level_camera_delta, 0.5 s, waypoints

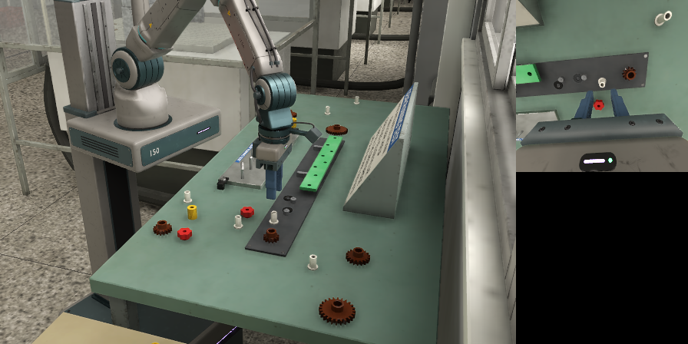R 34 541 1040, 0 100 1, -33 0 -94, 32. Base. Camera 632, 0 43 90, 100 0 0

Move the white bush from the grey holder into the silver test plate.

R500563499500500500500
